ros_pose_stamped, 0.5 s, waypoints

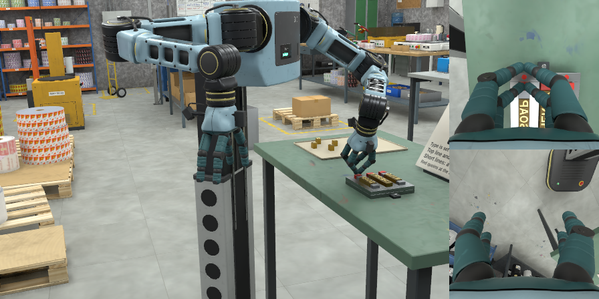R 150 -483 1070, 0 0 -100, 0 100 0, 112, tips 19 -66 131, 19 66 131, -19 66 131, -19 -66 131. L 284 120 916, -27 31 -91, 74 68 1, 0, tips 19 6 131, 19 -7 130, -19 -6 130, -19 7 130. Base. Camera 627 -1361 1369, -46 85 -25, 88 46 -4
right_pose: {position: {x: 0.1503, y: -0.4825, z: 1.0697}, orientation: {x: 0.000, y: -1.000, z: 0.000, w: 0.001}}
right_gripper: {position: 0.1117}
right_thumb: {thumb_x: 0.0186, thumb_y: -0.0659, thumb_z: 0.1311}
right_index: {index_x: 0.0186, index_y: 0.0658, index_z: 0.1312}
right_middle: {middle_x: -0.0186, middle_y: 0.0657, middle_z: 0.1312}
right_ring: {ring_x: -0.0186, ring_y: -0.0658, ring_z: 0.1312}
left_pose: {position: {x: 0.2839, y: 0.1204, z: 0.9155}, orientation: {x: -0.393, y: -0.895, z: -0.088, w: 0.190}}
left_gripper: {position: 0.0000}
left_thumb: {thumb_x: 0.0185, thumb_y: 0.0060, thumb_z: 0.1305}
left_index: {index_x: 0.0186, index_y: -0.0071, index_z: 0.1303}
left_middle: {middle_x: -0.0186, middle_y: -0.0056, middle_z: 0.1299}
left_ring: {ring_x: -0.0186, ring_y: 0.0074, ring_z: 0.1300}
base: {forward: 0.0000, left: 0.0000, turn_left: 0.000}

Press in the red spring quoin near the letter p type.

right_pose: {position: {x: 0.1511, y: -0.4822, z: 1.0702}, orientation: {x: 0.000, y: -1.000, z: 0.000, w: 0.001}}
right_thumb: {thumb_x: 0.0186, thumb_y: -0.0658, thumb_z: 0.1312}
right_index: {index_x: 0.0186, index_y: 0.0657, index_z: 0.1312}
right_ring: {ring_x: -0.0186, ring_y: -0.0657, ring_z: 0.1312}
left_pose: {position: {x: 0.2772, y: 0.1602, z: 1.0058}, orientation: {x: -0.393, y: -0.894, z: -0.089, w: 0.196}}
left_gripper: {position: 0.0731}
left_thumb: {thumb_x: 0.0185, thumb_y: 0.0490, thumb_z: 0.1318}
left_index: {index_x: 0.0186, index_y: -0.0491, index_z: 0.1316}
left_middle: {middle_x: -0.0186, middle_y: -0.0496, middle_z: 0.1316}
left_ring: {ring_x: -0.0186, ring_y: 0.0492, ring_z: 0.1316}
base: {forward: -0.0001, left: -0.0001, turn_left: 0.000}
